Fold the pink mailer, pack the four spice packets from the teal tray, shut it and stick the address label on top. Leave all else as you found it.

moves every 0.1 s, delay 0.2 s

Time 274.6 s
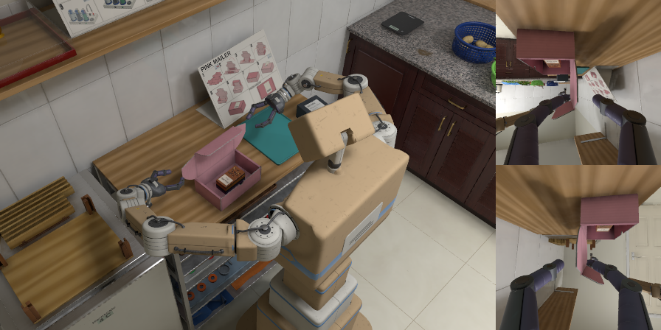C548 R508826603425537445559500419044t500469646i500530647e605782600 L435825529553537577418500557044t500530646i500470647e442778432

hold
hold
L502499499
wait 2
R491499494499500502500t500505500i500495500 L508499509501499499500t500494500i500505500
R481499490498499503500 L514499518503498498500
R480499487t500505500i500495500 L517499519t500494500i500505500
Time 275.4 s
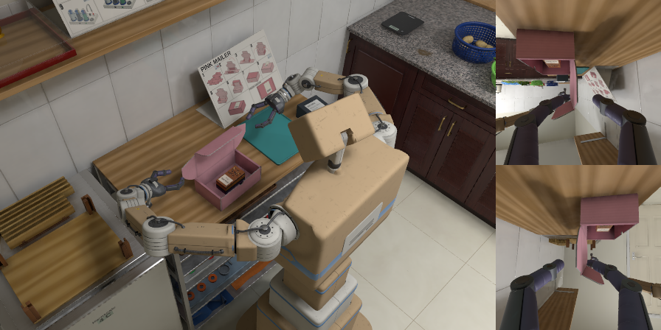C548 R507826603425537445559500419042t500470646i500529647e604782600 L436826530552536577417500556042t500529646i500470647e442778433

R486498487t500505500i500495500 L514499513t500494500i500505500
R490498486500500501500t500505500i500495500 L513498510t500494500i500505500
R492498487t500505500i500495500 L512498509t500494500i500505500
R495498492t500505500i500495500 L508498506t500494500i500505500
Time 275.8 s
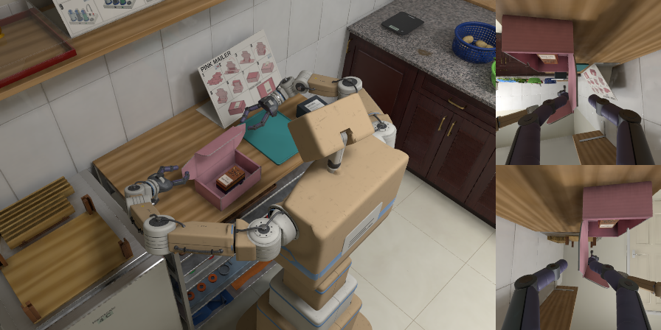C548 R500826598425534444560500420029t500477646i500523647e599784599 L442826537552534578417500555027t500521646i500477647e442779435

R499499497t500505500i500495500 Lt500494500i500505500
Rt500505500i500495500 Lt500494500i500505500
Rt500505500i500495500 Lt500494500i500505500
Rt500505500i500495500 Lt500494500i500505500
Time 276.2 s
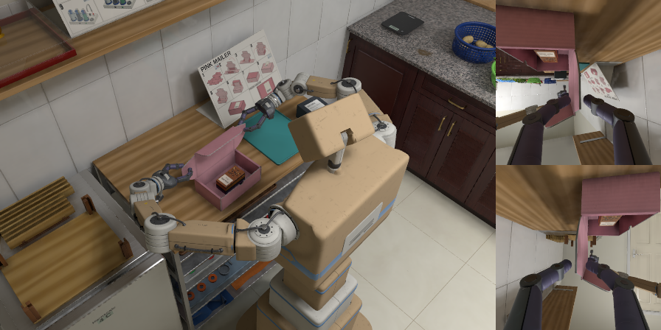C548 R498826596425534444560500420018t500483646i500518647e599785598 L444826539552534578417500555015t500514646i500482647e442779436

Rt500505500i500495500 Lt500494500i500505500
Rt500505500i500495500 Lt500495500i500505500
Rt500505500i500495500 Lt500499500i500506500
Rt500505500i500495500 Li500503500
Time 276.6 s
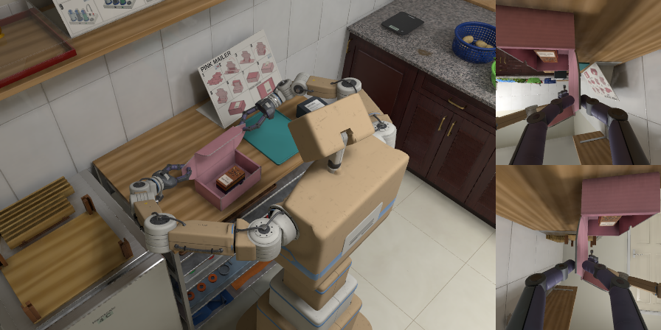C548 R498826596424534444560500420006t500489646i500512647e599785598 L444826539552534579417500555003t500507647i500488647e442779436

Rt500501500i500494500 Lt500493497i500509496
Rt500504498i500495497 Lt500485493i500517491
Rt500510495i500486493 Lt500482490i500522487
Rt500516492i500479488 Li500522488
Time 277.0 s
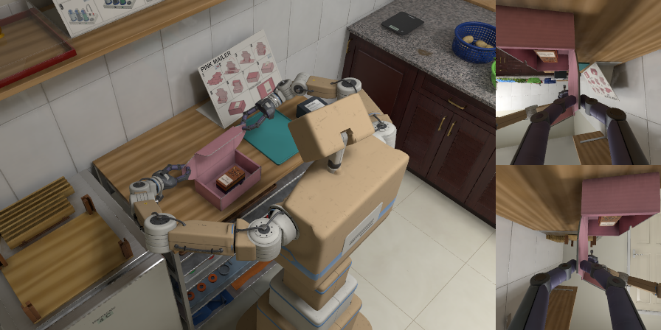C548 R498826596424534444560500420000t500492647i500509648e599785598 L444826539552534578417500555000t500506646i500490647e442779436

R503499497500503499500t500517491i500477487 L503499497500497500500t500483491i500523488e499496498
R507499491501510498500i500477487e526506504 L509498494498490501500t500484492e499489483
R511499486502517497500e541506504 L515498490497484501500e497487471
R511499483502519497500 L518498490497481502500
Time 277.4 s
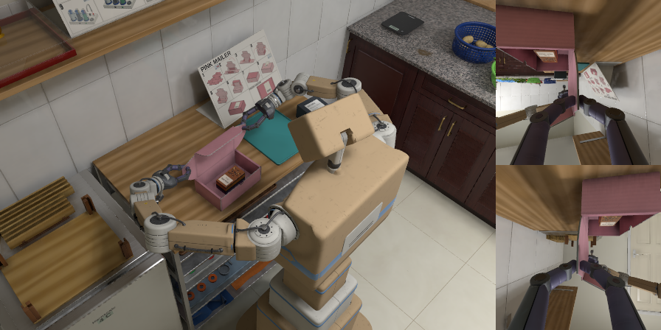C548 R499826595422535449555500416000t500494646i500507646e604786599 L445826538547535581413500550000t500504646i500491646e442777433

R508499482501519498500 L518499493497481501500
R505498482501519498500 L518499496497481501500
R502498481500519497500 L519499499497481501500
R500499480500519497500 L520499501496481500500
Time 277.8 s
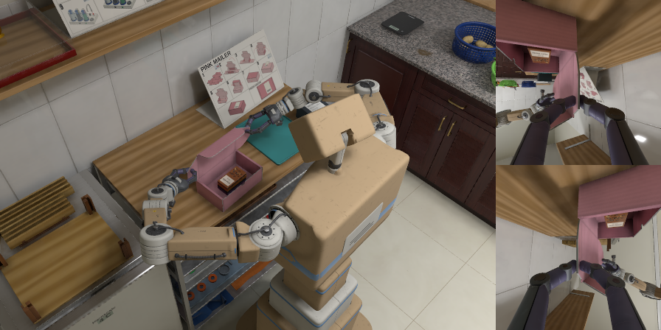C548 R503826590412540473529500404000t500494646i500507646e620788599 L450826535522540589403500524000t500504646i500491646e442774421

R498499480500519497500 L520499503496481500500
R497499480500519496500 L520500505496481500500
R495500481500519496500 L519500506496481500500
R493500482500519496500 L518500508496481500500
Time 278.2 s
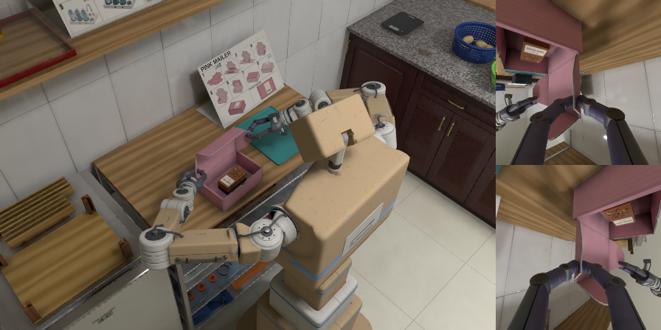C548 R503826584410544495505500400000t500494645i500508646e620789599 L456826535500544590400500500000t500504646i500490646e442773423

R492500483500519496500 L518500509496481499500e504484551
R490500484499518496500e447491497 L516501511496482499500e511476562
R492501485499516497500e446489494 L515502509497484500500e517476565
R500505486500509499500t500514494i500476487e467496493 L515505500499491500500e512488543
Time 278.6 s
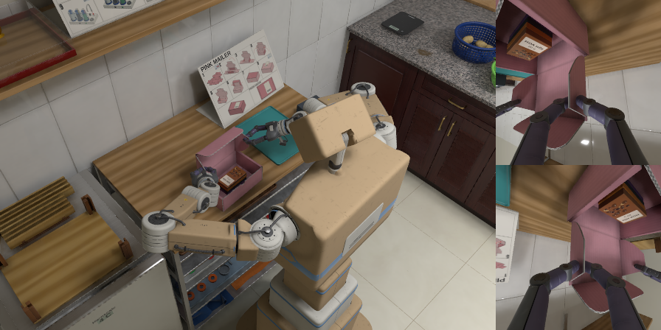C548 R500826577416549522475499403000t500495645i500509647e604789599 L462826538474549583405500470000t500503645i500489647e443767441

R508510486 L515511492e505503518
R512514485 L516515488e501511507
R511517486500498499500 L515517489499502500500t500487494i500526486
R510518488500496499500 L514518491499504500500
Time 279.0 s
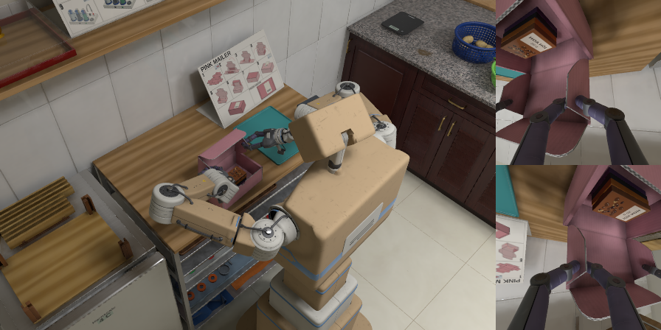C548 R502829573418549529467499406000t500495645i500509647e597790597 L467829537467549581408500462000t500503645i500489648e446765452

R509519488500494500500t500513493i500474485 L513520492500506500500
R508518490501493501500 L512519493501507500500e493545469
R507517492501493503500 L509518493503507501500e498553471
R506519493501492505500e525525491 L507520494504508501500e503554474
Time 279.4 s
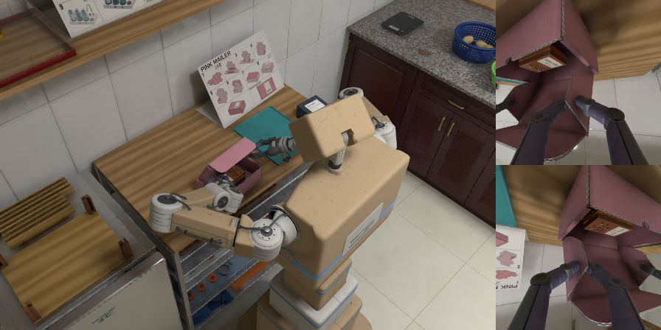C548 R506837568417549524472500404000t500495645i500509647e607799596 L472837532471549582406500467000t500503645i500488648e444778443

R506516496502493506500 L503518495506507502500e507546478
R505511499502495505500 L501512495505505502500i500527485e506530483
R504504500501498504500 L499505496504502502500e503514490
R502500500 L499502498
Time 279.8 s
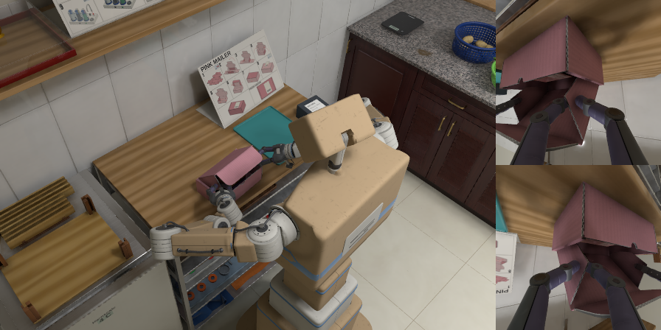C548 R509844567412544519479500402000t500495644i500510648e616807593 L473843530477544587403500474000t500503645i500488648e445796434

Rt500512495i500473484 L500501499501501500500
hold
Lt500489495i500528484
hold
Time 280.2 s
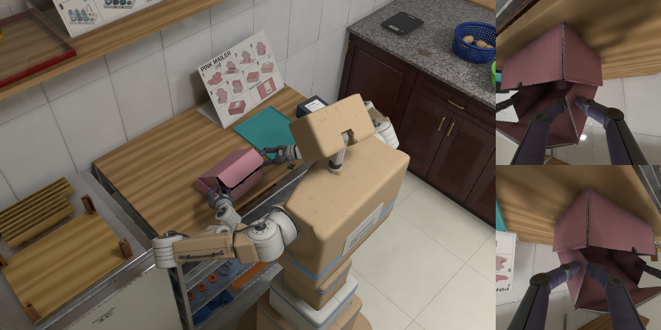C548 R510844568411542519479500402000t500495645i500509648e617808592 L473844529477542588403500475000t500502645i500488648e445797433

L502501500t500493497i500519491
L503500499t500498499i500505498
L504500499t500501500i500498500
L505499498t500503500i500496500
L505499497t500508500i500494499
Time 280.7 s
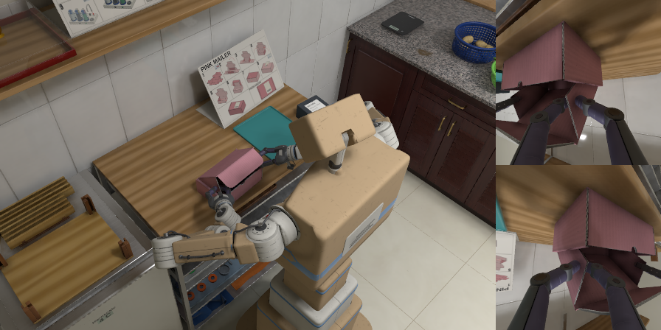C548 R510844568411542519479500402000t500495645i500510648e617808592 L473844529477542588403500475000t500503645i500487648e446798433

L504498497t500523500i500483498
L504498497t500532499i500475499
Rt500511495i500472483 L504498497500501500500t500536499i500473499
L504497494501503500500t500521500i500482500
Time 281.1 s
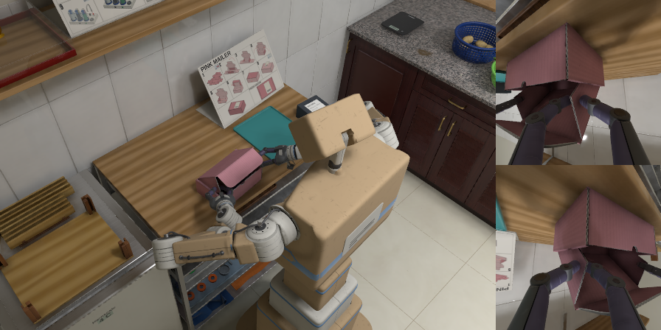C548 R509844568411542518480500402000t500495645i500509647e617808592 L474843528477542588403500475027t500520646i500476647e446799432

L506496486502510501500t500508501e496490475
L506496479502516501500i500497500e495481459
L499495477501519500500e496471451
L490495480500520499500e499467455
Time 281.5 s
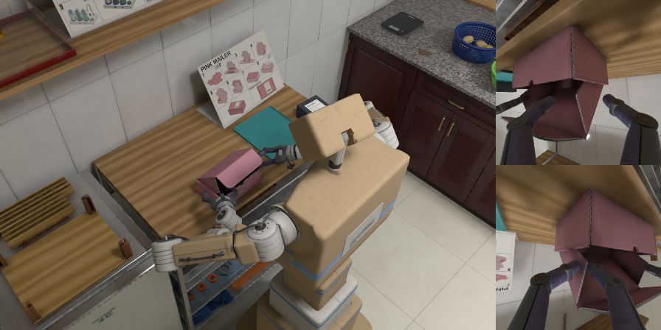C548 R509844568411542518480500402000t500495645i500509647e617808592 L476842525485541590401499484075t500547646i500455647e445795423

L481495483499519496500e502469464
L475495488497517493500
L471496498495513488500
L468496507494508484500
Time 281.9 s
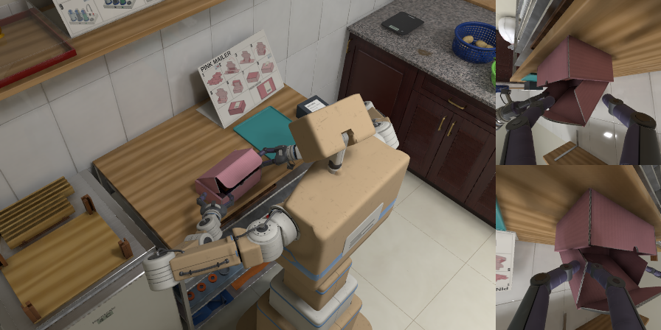C548 R509844567411542518480500402000t500495645i500509647e617808592 L472841517511540591401503510075t500546646i500454647e445783408

L467496512493504482500
L470496515493502482500
Rt500510496 L470497518493502483500
L470498522493502483500
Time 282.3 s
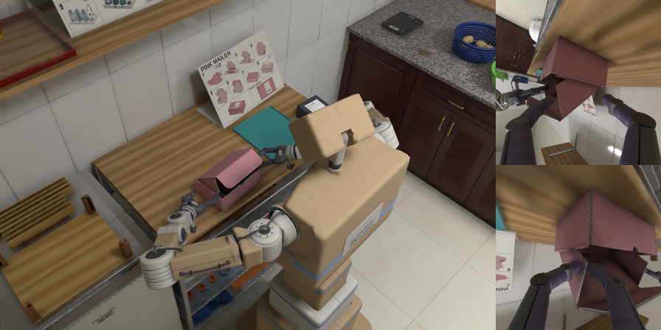C548 R509844567411542518480500402000t500495645i500509647e617808592 L459840520530543585406526519075t500546646i500454647e444780413

L472500525493501483500
L480500529494501484500
L498499533496501489500
Ri500471482 L516499536498500494500
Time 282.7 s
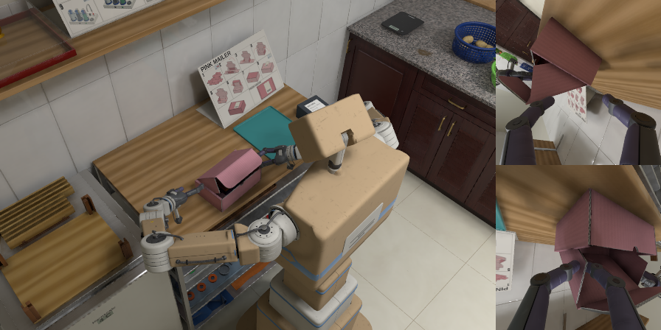C548 R509844567411542518480500402000t500495645i500509647e617808592 L447840530543542580416551518075t500546646i500454647e442783429

L527499535
L530500531
L527502524e504503522
L523504516
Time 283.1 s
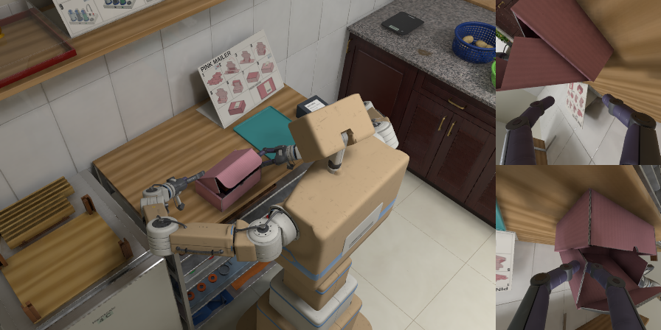C548 R509844567411542518480500402000t500495645i500509647e617808592 L453840545547540578421559517075t500546646i500454647e444786441

L517505507
L512506501
L506503498
hold
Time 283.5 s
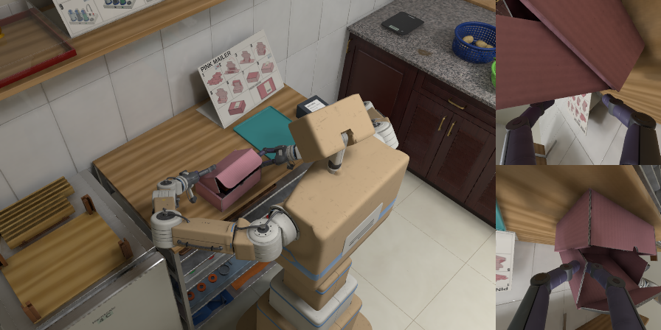C548 R509844567411542518480500402000t500495645i500509647e617809592 L462843551547541579421559517075t500546646i500454647e445787445

L500499499
hold
Rt500506498i500480489
R502499499500499500500t500501500i500495498
R503499499t500498500i500501500
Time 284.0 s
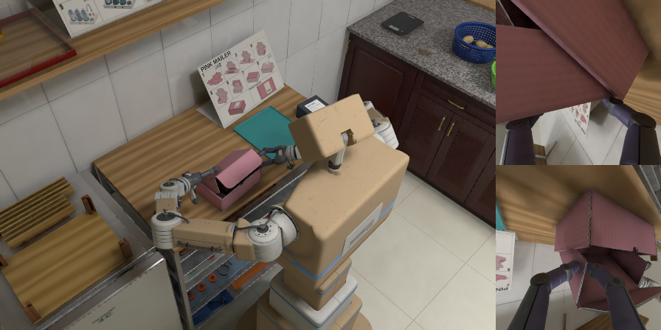C548 R509844567411542518480500402000t500495645i500509647e617808592 L462843551547540579421559517075t500546646i500454647e445787445

R504498498500498500500t500496500i500503500
R505498497t500493500i500505499
R505497498500498500500t500489500i500509498
R506497498500497500500i500508498
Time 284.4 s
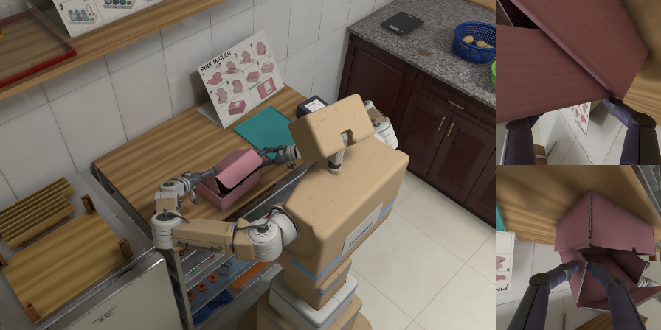C548 R510844567411542517482500402006t500490645i500514648e619808593 L462843551547540579421559517075t500546646i500454647e445787445

R510496496500493501500i500504499
R515496496500488501500i500500501
R520496499500484501500t500499501i500498501 Li500500499
R521495504500482501500i500498500
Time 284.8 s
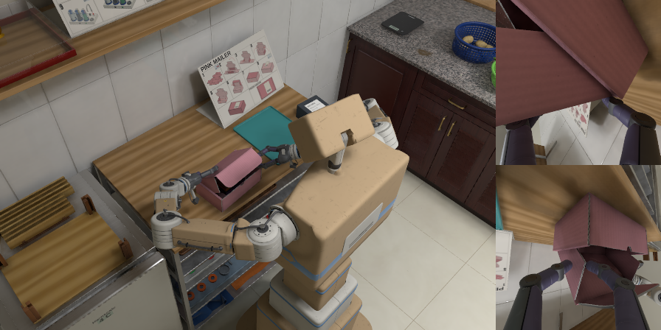C548 R513843566410542510489500401021t500482645i500520646e624803594 L462843551547540579421559517075t500546646i500454647e445787445

R519493510500481501500
R517488513500480500500
R513476510500481498500
R508466503501483497500
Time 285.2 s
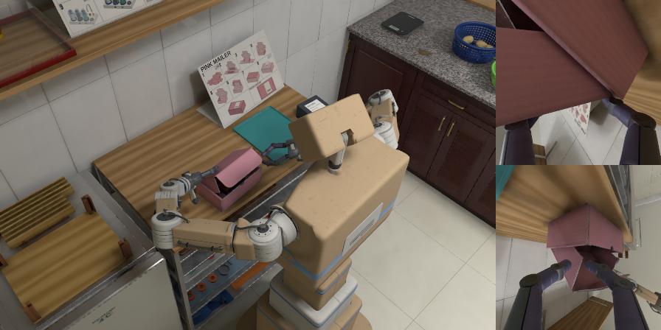C548 R521841568409540487514500401020t500481646i500518647e636792595 L462843551547540579421559517075t500546646i500455646e445787445

R497460490501487495500
R486460476502492495500e476479510
R477470465502498495500e462483512 Li500500501
R472481458502502496500
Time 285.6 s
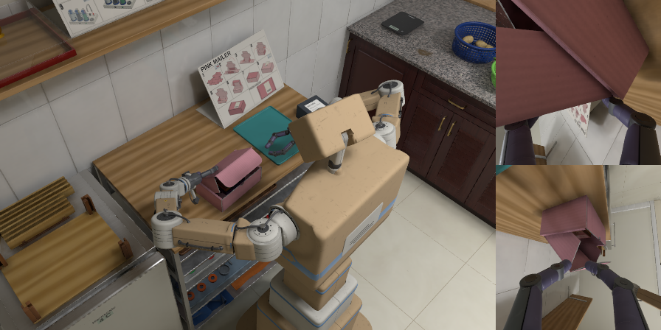C548 R523827567416545469535499406020t500481646i500518646e634782597 L462843551547541579421559517075t500546646i500455646e445787445

R470488456501505497500
R472491459501506497500
R475495462501506497500
R478499465501507497500
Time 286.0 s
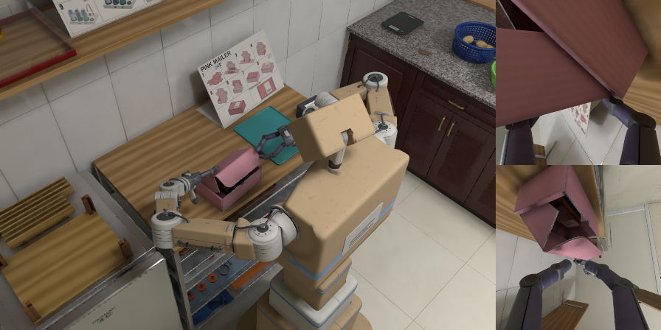C548 R511820551418550473532500405020t500481646i500518646e612778600 L462843551547540579421559517075t500546646i500454647e445787445

R481502469501507498500
R482503470501507498500e444487482
R483504471500508497500e443483477
R482505471500508497500e443480471
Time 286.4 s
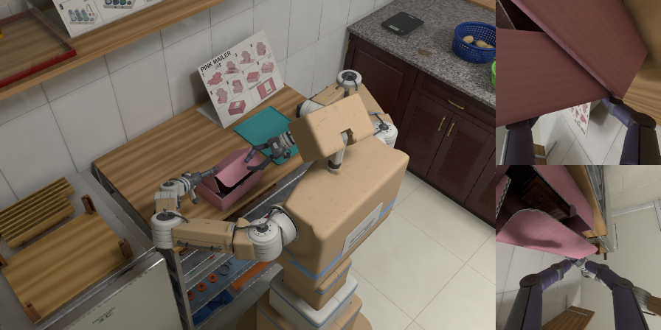C548 R502821538418553481523500403020t500481646i500518646e588774596 L462843551547540579421559517075t500546646i500454647e445787445

R482505471501508498500
R485505474501507498500
R492502484 Li500501499
hold
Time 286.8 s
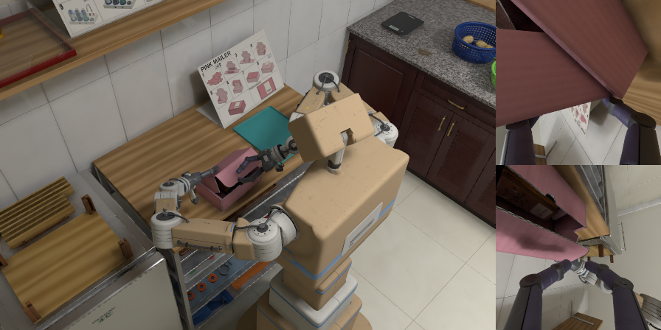C548 R494824526418556490512500401020t500481646i500518646e566767582 L462843551547540579421559517075t500546646i500454647e445787445

hold
hold
hold
R496500500500501500500 L500498497499499498500
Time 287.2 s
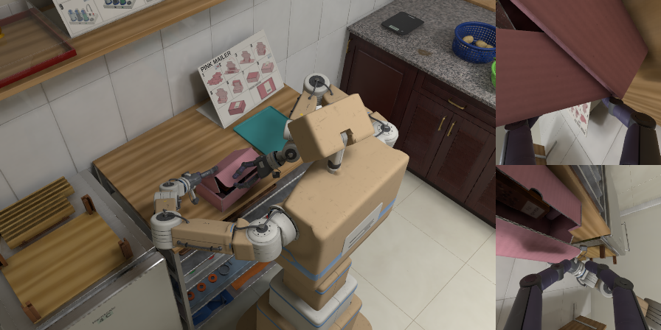C548 R492824524418557492510500400020t500481646i500518646e564766580 L462843551547540579421559517074t500546646i500455646e445787445

R492504501 L499498496498499496500
R494511500 L499498497499500499500i500500501
R500516500 L501499498501502503500
R502517500 L503499499502502504500i500500501
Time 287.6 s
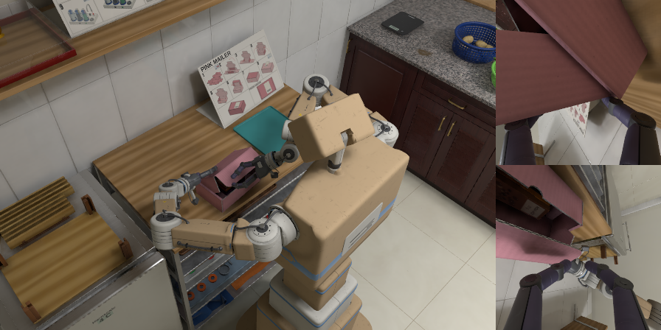C548 R490826524418557493509500400020t500481646i500518646e563769580 L461843549547540578423562515074t500546646i500455646e445787444

R502515501 L503499499502501503500
R500512502
R498510503
R497509504 L502499500
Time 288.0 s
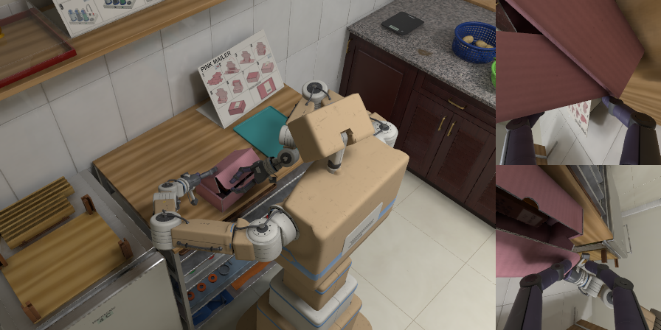C548 R489833524418557493509500400020t500482646i500518646e565777582 L461843549547540579420558518074t500546646i500455647e445787444

R497507504 Li500499500
R496506505 Li500499499
R496506505t500499500 L502499500500501501500
R496505505
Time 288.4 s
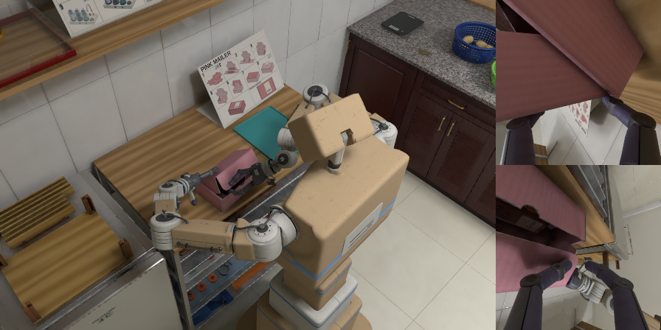C548 R488837526418557493509500400019t500482646i500518646e566781583 L461843549547540578420558518075t500546646i500455647e445787444

R497505504e502503501 L502499499501501501500
R498506503t500497501e501501502 L503499499502501502500
R499507502e501503500 L503500499502502504500
R500507501t500496501e502507500 L503500499503502505500
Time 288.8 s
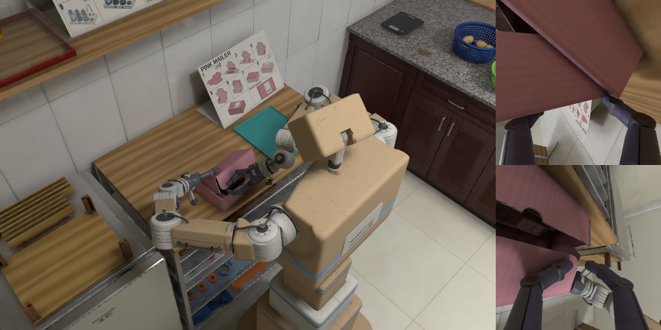C548 R486840528418557493509500400018t500484645i500518646e567782584 L462844549547540578420557520075t500546646i500455646e445787444

R502509499 L504501498504503506500
R503510498t500495501 L504501498504504507500
R503509499t500495502 L503501499504504507500
R503509499 L503501499503503506500i500499501
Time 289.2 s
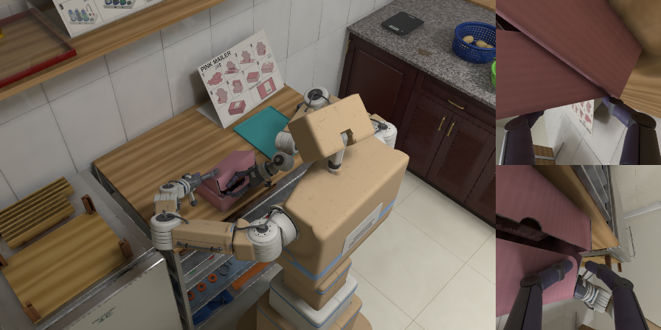C548 R486844528418557493509500400018t500483645i500518646e568785583 L462844549547540579417550524075t500546646i500455646e445787444

R502507499 L503501498503502505500
L503500499502502504500
Rt500496501
Li500499500
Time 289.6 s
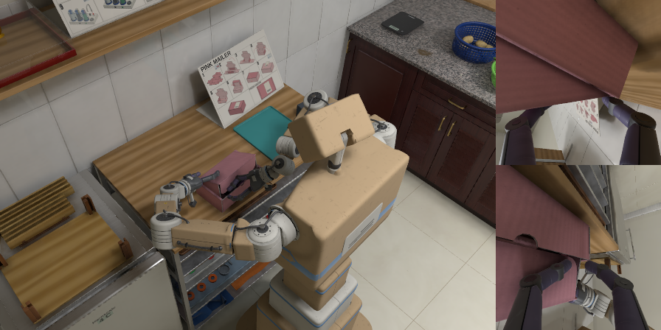C548 R486848527418557493509500400020t500481646i500518646e568788583 L463845549547540579414542530074t500546646i500455647e445787444

Rt500497501
R502498500
R506497498 L502500499501501502500
R511495494 L503501499502501504500
R517492492 L503502499502502505500
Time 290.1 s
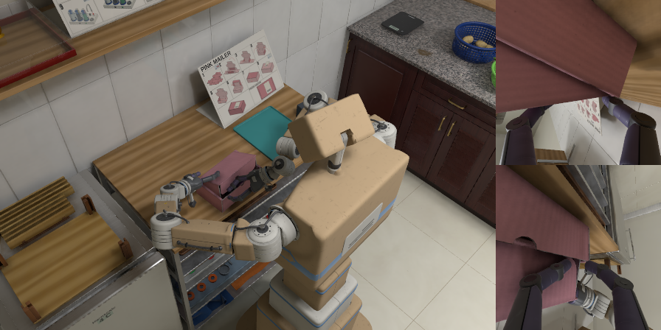C548 R487848527418557493509500400021t500481646i500518646e568788583 L463845549548540578414541531074t500546646i500455647e445787444

R522488494 L504503499503503506500
R528484502t500501500 L504503499505505508500
R533480512t500502499e519482516 L504503500506506511500
R536482524t500503499e534482524 L504502501507506513500
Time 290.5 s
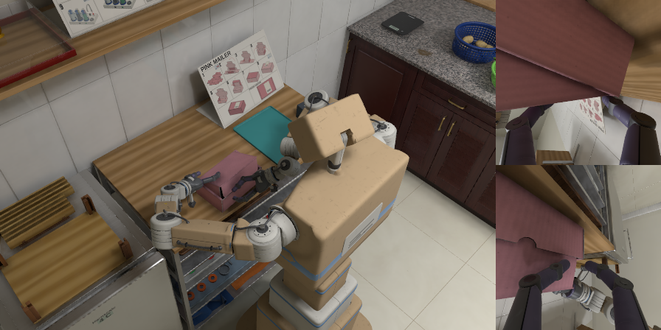C548 R494844525418557493509500400023t500478647i500518646e571787586 L464846548547540578413534535075t500546646i500455647e445787444

R535485531e548489527 L504502501508507515500
R524491522e537496518 L504502501509508516500
Re516500507 L504501501509508516500i500499500
R501499500 L503502500506505510500
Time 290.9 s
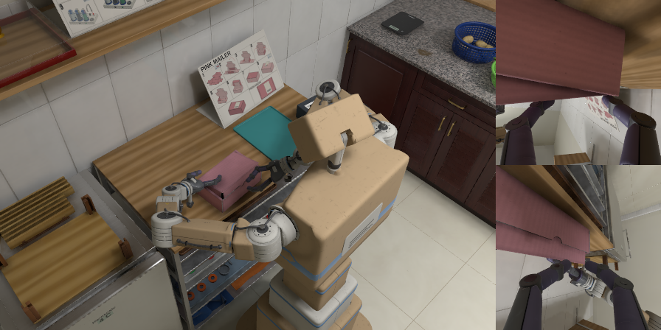C548 R508838535418557493509500400020t500481646i500518646e585781595 L465847549548541578412514546075t500546646i500454647e445786446

L502503499
L501504499501500501500
L501504499i500499499
L501503499
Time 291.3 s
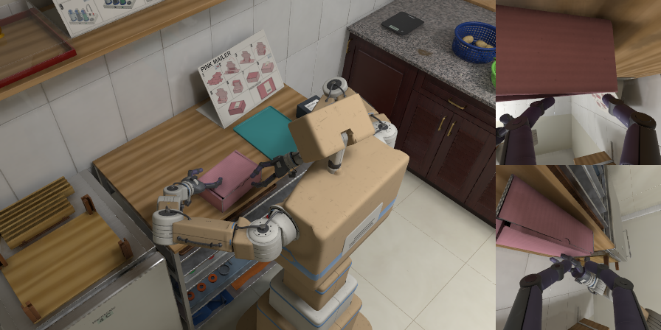C548 R508838536418557493509500400020t500481646i500518646e586782595 L465848549548540578415501552075t500546646i500455647e445787447

hold
hold
hold
Li500499501
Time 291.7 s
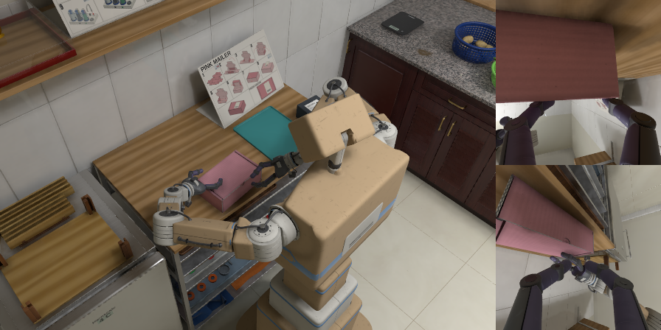C548 R508838536418557493509500400020t500481646i500518646e586782595 L465849549548540578414501552075t500546646i500455646e445788447

R501499500
hold
L501500499
R500498500
hold
Li500498500
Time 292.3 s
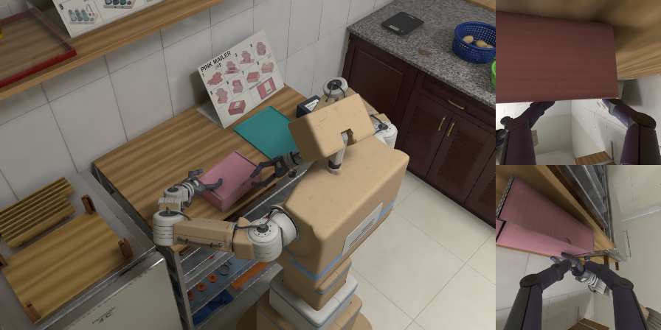C548 R508838536418557493509500400020t500481646i500518646e586782595 L465849549548540578414501552074t500546646i500455647e445788447

R510499506495503502500t500497500i500503500 L500497499t500489500i500512500
R526499519487507505500 L500493499
R539499532482510509500 L500487500499500502500t500489500i500512500
R543498538481512511500 L502484501498500502500t500488500i500512500
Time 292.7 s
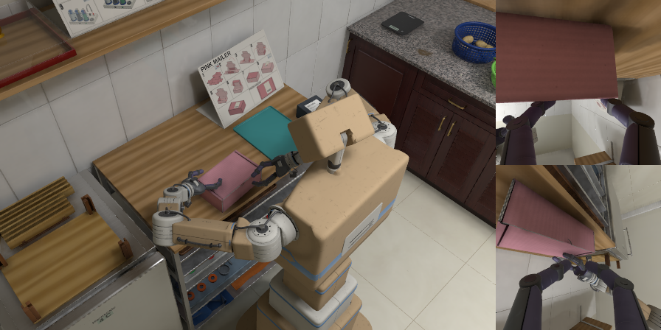C548 R514838541416553491503488401025t500479646i500520646e599790598 L465848549548541578414501552056t500536646i500464647e445787446

R543498540481512512500 L502483501494500504500t500488500i500512500
R541499538482512511500 L503484501490501506500t500487500i500512500
R541500538482512511500 L505486502487501508500t500487500i500512500
R540502538483511510500 L506489502486501509500t500492500i500512500
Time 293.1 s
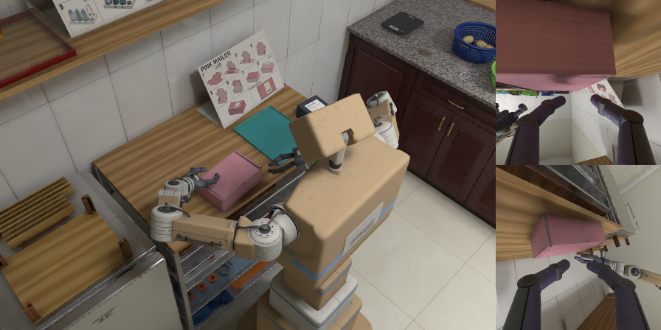C548 R532837557408538494490461408026t500478646i500521646e639797592 L466842550545552573415500552027t500521646i500477647e444778447

R540504537484510509500 L506490501485501509500t500495498i500507498
R539506537485509508500 L506490501485501509500t500496500i500504500
R539506537485509508500 L505492501488501507500t500495498i500505498
R537506535485509508500 L503495500494500504500t500491497i500512496
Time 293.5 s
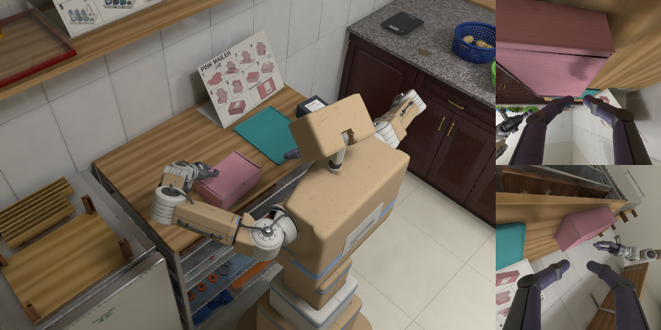C548 R548839573403526500484440422026t500478646i500521646e657787585 L468839550538571560415500553010t500513646i500486646e448765455

R538506536485509508500 Lt500498499i500503499
R537506535486509508500 Lt500496499i500506498
R536506535486509508500 Lt500504503i500495503
R537506536485509508500 Lt500504502
